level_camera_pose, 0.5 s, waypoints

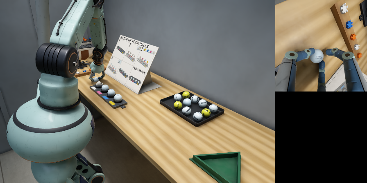R -289 564 1314, -27 86 42, 49 -25 84, 36, tips 0 -28 146, 20 12 144, -23 16 146. Base. Camera 585, 0 46 89, 100 0 0
R428641579473586542549475584036t500500500i500500500m500500500 B500500500

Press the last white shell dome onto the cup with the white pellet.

R429634577473586542549475583021t500504499i499499499m502493499
